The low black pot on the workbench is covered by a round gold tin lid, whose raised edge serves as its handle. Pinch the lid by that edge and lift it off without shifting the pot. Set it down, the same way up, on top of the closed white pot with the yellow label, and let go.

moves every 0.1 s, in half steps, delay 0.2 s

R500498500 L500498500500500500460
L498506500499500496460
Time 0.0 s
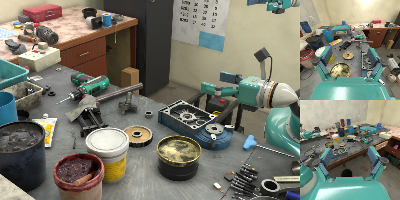C528 R600569566410507456456504590096e709531563 L541591447419507559559509580096e611529449

L498518500494498490460
L496534501490498483500
L491548504487498475460
L489558504484496470460
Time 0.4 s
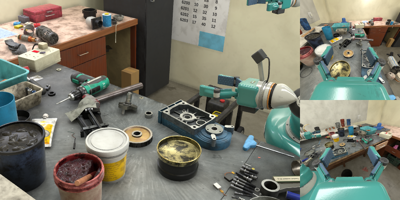C528 R600569566410507456456504590096e709531563 L541594447419513558559508580086e611529449

L489560502482494469460
L489560504482496469473
L489560504483496467500
L487560503483496467500
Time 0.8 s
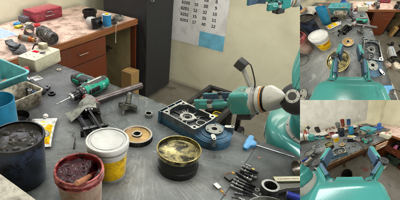C528 R600569566410507456456504590096e709531563 L538607448423537553558504581030e612529450

L487558505482496469500
L490546506485496476500
L493532504490496483500
L495518503494498488500
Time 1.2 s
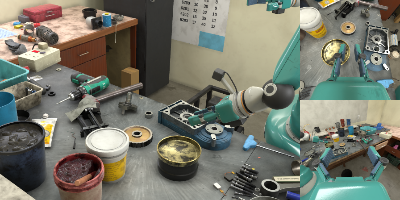C528 R600569566410507456456504590096e709531563 L535621449434560545556501583025e612529447

L498508501
hold
hold
hold
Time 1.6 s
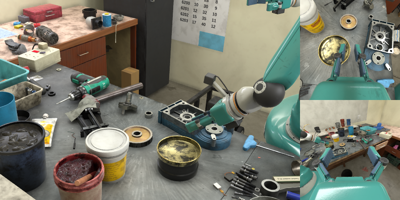C528 R600569566410507456456504590096e709531563 L534625450438566542555500583025e610530446

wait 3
L500496500
hold
hold
L500500500
L495512505
L488528509
L488540509
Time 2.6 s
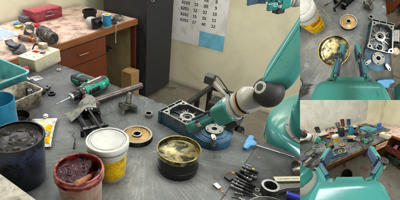C528 R600569566410507456456504590096e709531563 L534625450437566542555500583025e610530446

L490544506498500500474
L495532503
L500518500500500502500
L502508500
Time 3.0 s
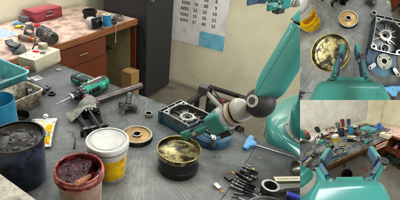C528 R600569566410507456456504590096e709531563 L531634452438566542556500583025e603533441

hold
L500498500
hold
hold
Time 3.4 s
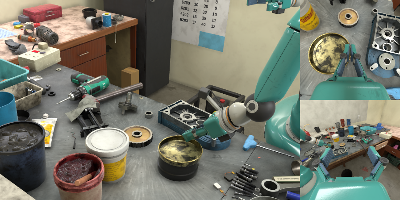C528 R600569566410507456456504590096e709531563 L531636452437566542555501583002e600534440

hold
L500484500
L498466500
L492442498500496500500
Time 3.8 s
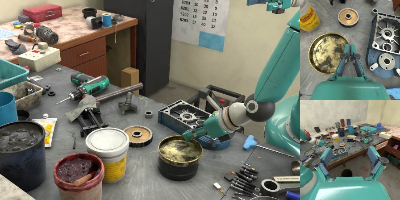C528 R600569566410507456456504590096e709531563 L531636452437566542555500583002e600535440

L484426498500492500500
L466422496500490500500
L446428494500488500500
L429446490500486500500
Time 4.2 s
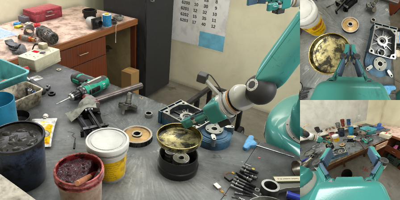C528 R600569566410507456456504590096e709531563 L529623452436566539552500585002e609530445

L416464489502484500500
L412482490502484500500
L416496491500486500500
L434502493500490500500
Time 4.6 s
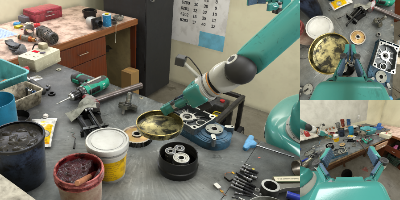C528 R600569566410507456456504590096e709531563 L512613449432566532543500590002e609531445

L456502496
L478500497
hold
L500498498
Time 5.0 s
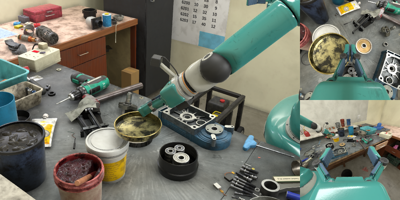C528 R600569566410507456456504590096e709531563 L499613448431567528537500593002e599534442

hold
hold
L480500497500498500500
L460500497
L440502494
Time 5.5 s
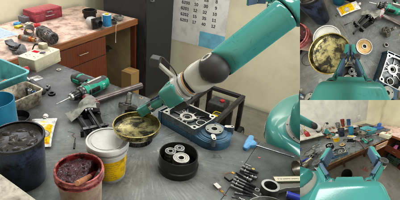C528 R600569566410507456456504590096e709531563 L499613448431566528537500593002e598535442

L430506494501500502500
L438518494
L454526494
L476522497
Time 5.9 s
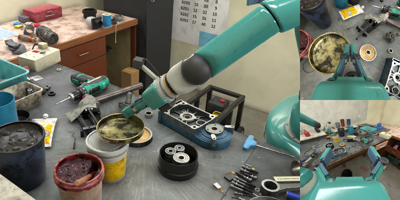C528 R600569566410507456456504590096e709531563 L486615447431566528537499593002e588539440

L492514498
hold
hold
hold
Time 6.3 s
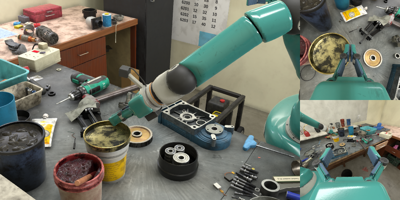C528 R600569566410507456456504590096e709531563 L480620446430566528537499593002e581544439

L500498500500500500510
L502498500500500500509
hold
hold
hold
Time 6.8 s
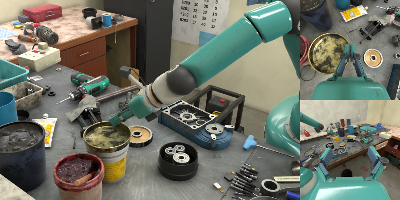C528 R600569566410507456456504590096e709531563 L480620446430566528537500593005e581544439

hold
L500496498
L502480499
L505460497500500500540
L518436492500500500540
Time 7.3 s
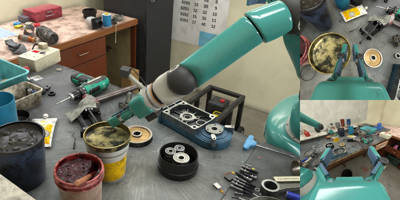C528 R600569566410507456456504590096e709531563 L480620446430566528537500593015e581544439

L536420486500500500540
L554418478500500500540
L564428474500500500540
L559448477500500500537
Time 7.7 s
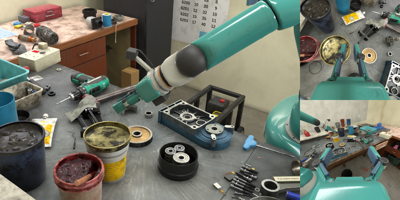C528 R600569566410507456456504590096e709531563 L486605443430566528536500593027e589539440

L543468483
L523486491
L507496497
hold
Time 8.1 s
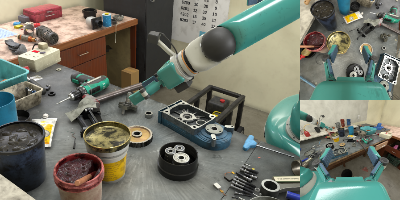C528 R600569566410507456456504590096e709531563 L497595439429565527536500593070e602533442

hold
hold
hold
hold
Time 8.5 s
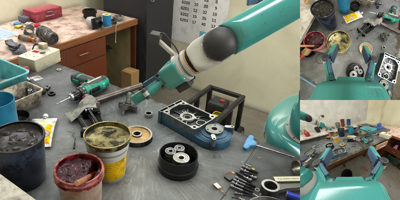C528 R600569566410507456456504590096e709531563 L497595439430565528536500593070e603533443

hold
hold
hold
hold
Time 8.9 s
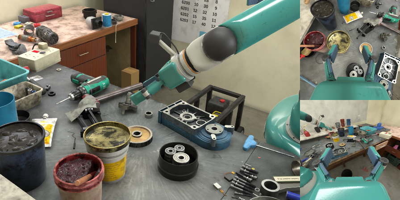C528 R600569566410507456456504590096e709531563 L497595439430565528536500593070e603533443

hold
hold
hold
hold
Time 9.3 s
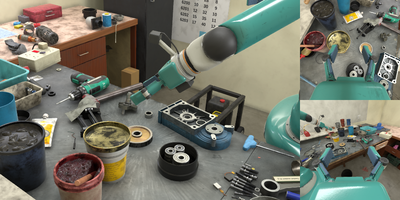C528 R600569566410507456456504590096e709531563 L497595439430565528536500593070e603533443

done
